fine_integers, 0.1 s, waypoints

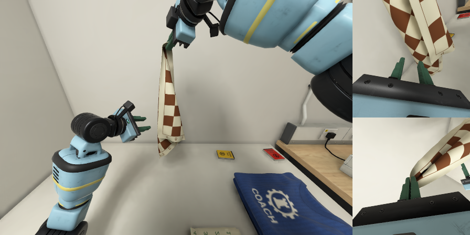R 632 24 1496, 75 46 -47, -52 -2 -85, 2. L 593 134 1204, 80 -46 -37, -58 -49 -64, 35. Base. Head 0 25. Camera 148 0 1441, 91 0 -42, 0 -100 0
63209,2442,149575,-16795,12542,-4647,189,59269,13372,120358,-19957,14999,-16706,3484,0,0,0,7,4375

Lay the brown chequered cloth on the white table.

63142,2419,149520,-16824,12620,-4573,43,56626,15686,120916,-19489,15149,-16661,3485,-59,-31,0,4,4401
